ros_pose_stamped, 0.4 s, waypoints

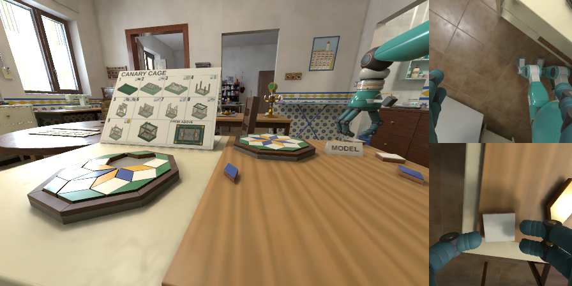R 509 -648 34, 1 1 -100, 30 95 1, 39, tips 0 -29 130, 12 28 131, -12 28 131. L 289 357 268, 0 0 -100, 0 -100 0, 126, tips 0 75 145, 12 -74 147, -12 -74 147. Base. Head -19 16. Camera 181 -30 155, 91 -31 -27, -32 -95 0
right_pose: {position: {x: 0.5089, y: -0.6482, z: 0.0341}, orientation: {x: 0.150, y: 0.989, z: 0.005, w: 0.005}}
right_gripper: {position: 0.0392}
right_thumb: {thumb_x: 0.0000, thumb_y: -0.0287, thumb_z: 0.1298}
right_index: {index_x: 0.0115, index_y: 0.0277, index_z: 0.1310}
right_middle: {middle_x: -0.0115, middle_y: 0.0276, middle_z: 0.1309}
left_pose: {position: {x: 0.2892, y: 0.3567, z: 0.2681}, orientation: {x: 1.000, y: 0.000, z: -0.002, w: 0.002}}
left_gripper: {position: 0.1261}
left_thumb: {thumb_x: 0.0000, thumb_y: 0.0751, thumb_z: 0.1454}
left_index: {index_x: 0.0115, index_y: -0.0740, index_z: 0.1466}
left_middle: {middle_x: -0.0115, middle_y: -0.0740, middle_z: 0.1466}
base: {forward: 0.0000, left: 0.0000, turn_left: 0.000}
head: {pan: -0.325, tilt: 0.278}

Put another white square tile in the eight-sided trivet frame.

right_pose: {position: {x: 0.5088, y: -0.6489, z: 0.0177}, orientation: {x: 0.155, y: 0.988, z: 0.005, w: 0.005}}
right_gripper: {position: 0.0393}
right_thumb: {thumb_x: 0.0000, thumb_y: -0.0286, thumb_z: 0.1298}
right_index: {index_x: 0.0115, index_y: 0.0272, index_z: 0.1309}
right_middle: {middle_x: -0.0115, middle_y: 0.0278, middle_z: 0.1308}
left_pose: {position: {x: 0.2893, y: 0.3565, z: 0.2682}, orientation: {x: 1.000, y: 0.000, z: -0.002, w: 0.002}}
head: {pan: -0.323, tilt: 0.278}
